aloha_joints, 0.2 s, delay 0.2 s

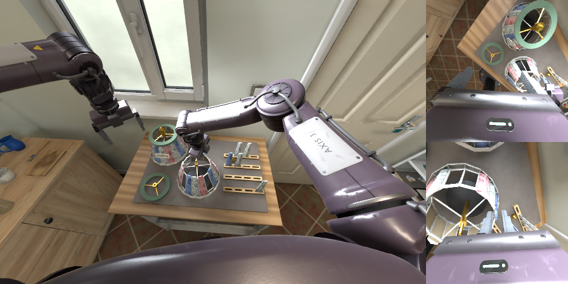R joints 94 -4 -123 70 -65 -2 -71, 548 -5 200, 24 -16 -96, 81 -52 28, 20. L joints 124 42 -127 90 -78 25 162, 533 282 400, 0 0 -100, 49 -87 0, 110. Torso joints 932. Base. Camera 134 -7 807, 62 -7 -78, -11 -99 0
[2.173, 0.731, -2.214, 1.568, -1.356, 0.433, 2.825, 1.00, 1.633, -0.067, -2.147, 1.227, -1.136, -0.029, -1.235, 0.18, 0.932, 0.000, 0.000, 0.000]

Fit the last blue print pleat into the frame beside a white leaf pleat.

[2.173, 0.731, -2.214, 1.569, -1.356, 0.432, 2.826, 1.00, 1.671, -0.040, -2.125, 1.279, -1.161, -0.019, -1.227, 0.18, 0.932, 0.000, 0.000, 0.000]
